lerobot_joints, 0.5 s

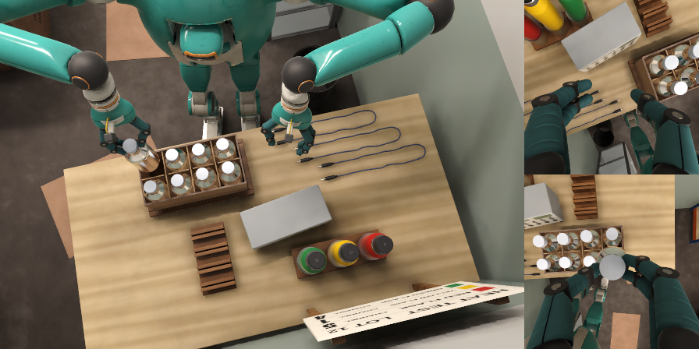R joints 124 77 -87 126 -82 76 -25, 432 -163 308, 34 7 -94, 19 -98 0, 26, tips 0 -22 145, 12 22 147, -12 20 146. L joints 109 85 -78 131 -88 76 -31, 425 210 267, 33 -6 -94, -23 -97 -1, 54, tips 0 36 145, 12 -35 147, -12 -35 146. Torso joints 463. Base. Camera 713 145 1238, -21 0 -98, 1 100 0
{"right_j1.pos": 123.5, "right_j2.pos": 76.8, "right_j3.pos": -86.8, "right_j4.pos": 125.9, "right_j5.pos": -82.1, "right_j6.pos": 75.5, "right_j7.pos": -24.9, "right_grip.pos": 20, "right_thumb_x.pos": 0.0, "right_thumb_y.pos": -21.9, "right_thumb_z.pos": 145.4, "right_index_x.pos": 11.5, "right_index_y.pos": 22.0, "right_index_z.pos": 146.9, "right_middle_x.pos": -11.5, "right_middle_y.pos": 19.8, "right_middle_z.pos": 146.3, "left_j1.pos": 108.5, "left_j2.pos": 84.7, "left_j3.pos": -78.0, "left_j4.pos": 130.6, "left_j5.pos": -87.9, "left_j6.pos": 75.8, "left_j7.pos": -31.5, "left_grip.pos": 43, "left_thumb_x.pos": 0.0, "left_thumb_y.pos": 36.0, "left_thumb_z.pos": 145.3, "left_index_x.pos": 11.5, "left_index_y.pos": -35.5, "left_index_z.pos": 146.7, "left_middle_x.pos": -11.5, "left_middle_y.pos": -35.3, "left_middle_z.pos": 146.3, "t1.pos": 463.0, "forward.pos": 0.0, "left.pos": 0.0, "turn_left.pos": 0.0}

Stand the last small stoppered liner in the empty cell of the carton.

{"right_j1.pos": 121.1, "right_j2.pos": 76.1, "right_j3.pos": -87.8, "right_j4.pos": 126.9, "right_j5.pos": -84.9, "right_j6.pos": 74.2, "right_j7.pos": -23.7, "right_grip.pos": 9, "right_thumb_x.pos": 0.0, "right_thumb_y.pos": -9.3, "right_thumb_z.pos": 141.4, "right_index_x.pos": 11.5, "right_index_y.pos": 10.9, "right_index_z.pos": 143.8, "right_middle_x.pos": -11.5, "right_middle_y.pos": 10.9, "right_middle_z.pos": 143.4, "left_j1.pos": 108.5, "left_j2.pos": 84.7, "left_j3.pos": -78.1, "left_j4.pos": 130.5, "left_j5.pos": -87.9, "left_j6.pos": 75.7, "left_j7.pos": -31.5, "left_grip.pos": 43, "left_thumb_x.pos": 0.0, "left_thumb_y.pos": 36.4, "left_thumb_z.pos": 145.3, "left_index_x.pos": 11.5, "left_index_y.pos": -35.8, "left_index_z.pos": 146.8, "left_middle_x.pos": -11.5, "left_middle_y.pos": -34.8, "left_middle_z.pos": 146.2, "t1.pos": 463.1, "forward.pos": 0.0, "left.pos": 0.0, "turn_left.pos": 0.0}
